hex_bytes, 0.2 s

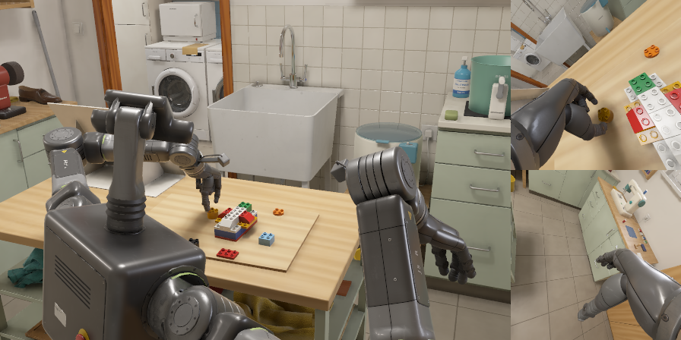R 234 454 688, 0 100 0, 87 0 49, 96, tips 15 -12 123, 21 106 124, 4 106 125, -13 107 122, -28 104 102. L -140 634 1377, 0 100 0, -36 0 -93, 25, tips 15 -19 124, 15 -75 126, 6 -43 74, -10 -40 66, -21 -40 59. Base. Camera 687, -1 36 93, 100 3 0

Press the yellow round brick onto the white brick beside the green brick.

80080080080080080000080080080080080080080080080080080080080080080080780780E800800800BCB8008008008008008008008008008008008007FD80D80B800800800
